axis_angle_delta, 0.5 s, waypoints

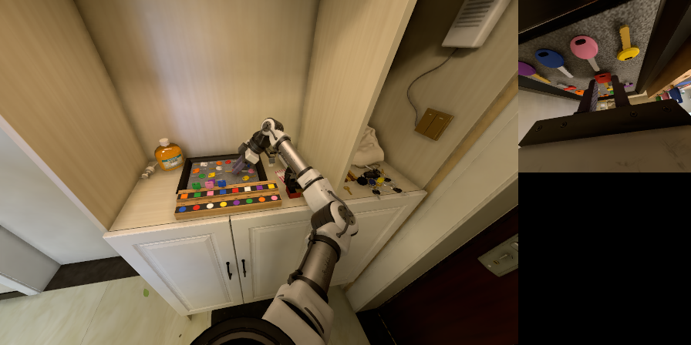R 834 -43 31, 10 64 -76, -99 13 -2, 26. Base. Head -12 38. Camera 254 -18 457, 77 -17 -61, -21 -98 0

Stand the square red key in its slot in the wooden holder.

position: -2.6 0.5 2.9; rotation: -0.64 -0.53 0.56 33.5; gripper: 0.0
head: -0.1 0.0
